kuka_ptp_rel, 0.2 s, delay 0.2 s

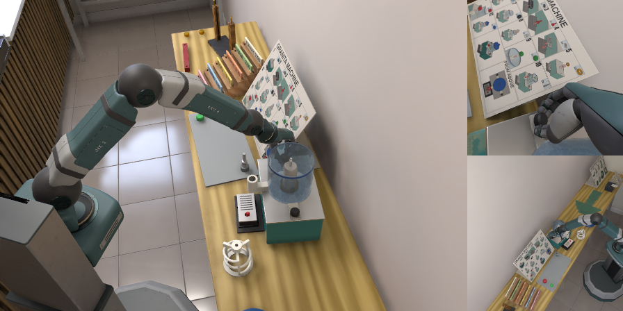R joints 47 44 92 4 -18, 508 -474 953, -10 -17 -98, 84 -54 1, 21, tips 11 28 124, 24 64 125, 6 64 125. Torso joints 692. Base. Camera -386 -654 1954, 63 25 -74, 31 -95 -6

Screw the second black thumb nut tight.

GRIP(35.8)
SET_thumb({thumb_x 1.8, thumb_y 1.8, thumb_z -0.2})
SET_index({index_x -0.1, index_y 0.1, index_z -0.1})
SET_middle({middle_x 0.0, middle_y 1.6, middle_z 0.0})
